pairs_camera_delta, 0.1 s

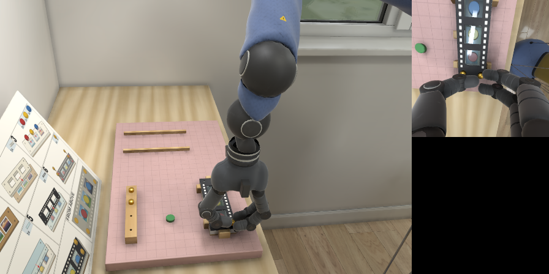R 57 187 798, -7 84 54, 99 -3 16, 1, tips 0 -14 159, 15 13 161, -15 7 158. Camera 1502, 6 -84 -55

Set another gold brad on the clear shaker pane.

position x=-1 y=+1 z=+1 rotation rx=+0.0 ry=+0.0 rz=-0.1 grip=-1 thumb thumb_x=+0 thumb_y=+1 thumb_z=-1 index index_x=+0 index_y=-2 index_z=-1 middle middle_x=+0 middle_y=+0 middle_z=+0
